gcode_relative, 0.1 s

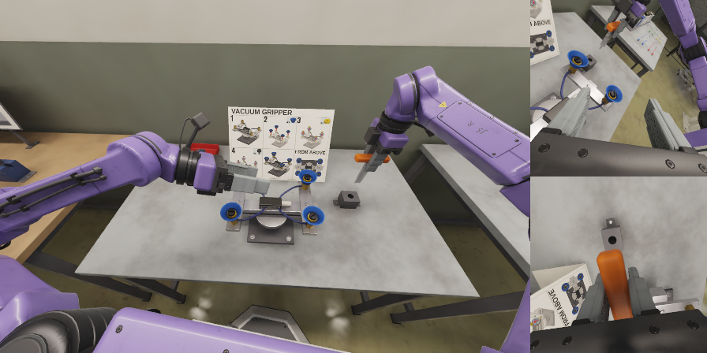R 558 -234 236, 0 1 -100, -99 -12 -1, 28. L 375 70 315, 28 -87 -40, -78 -45 44, 74. Base. Head 9 48. Camera 129 12 600, 67 11 -74, 16 -99 0

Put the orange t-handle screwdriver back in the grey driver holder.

T1 G91 G1 X2.5 Y-1.9 Z-16.9 A-0.3 B-0.3 C-1.2 S0.0
